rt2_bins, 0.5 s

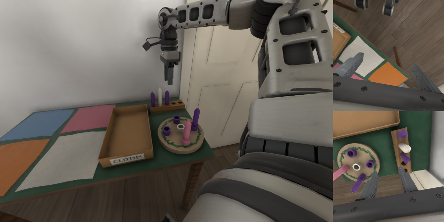R 456 -398 940, -1 1 -100, 88 -47 -1, 46. L 366 170 1005, 0 0 -100, 0 100 0, 110. Base. Head -43 36. Camera 104 -60 1116, 60 -55 -58, -68 -73 0

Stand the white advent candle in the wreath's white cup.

0 176 127 94 128 128 128 148 128 128 128 128 128 128 0 128 128 128 128 128
